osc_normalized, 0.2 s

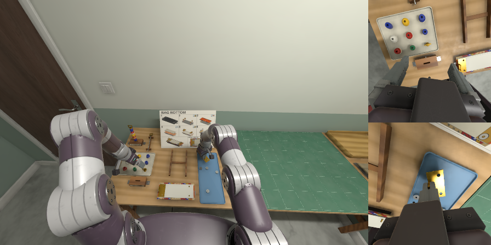R 550 -114 50, 0 0 -100, 56 -83 0, 4. L 417 296 189, 23 -10 -97, -38 -92 1, 94. Base. Camera 27 4 886, 72 2 -69, 3 -100 0

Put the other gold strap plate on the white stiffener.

[-0.056, 0.019, 0.135, -0.016, -0.001, 0.114, 1.00, -0.003, 0.001, 0.001, 0.000, 0.000, 0.000, -1.00, 0.000, 0.000, 0.000]
